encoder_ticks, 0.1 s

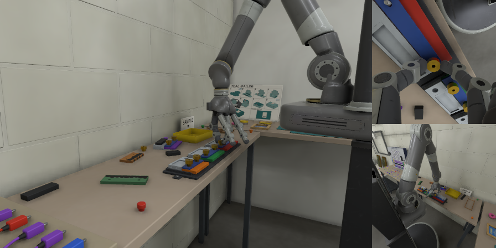R joints -5 21 11 134 -13 32 -145, 410 101 854, -5 2 -100, -91 40 5, 20, tips 0 -24 176, 30 121 160, 0 20 177, -30 120 161. Torso joints 737. Base. Camera -129 963 1085, 64 -75 -17, -76 -65 1
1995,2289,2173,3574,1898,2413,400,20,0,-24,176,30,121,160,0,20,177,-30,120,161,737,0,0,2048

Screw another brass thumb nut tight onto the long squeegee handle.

1949,2280,2115,3586,1974,2390,643,5,0,-22,175,30,116,164,0,16,177,-30,114,166,737,0,0,2048
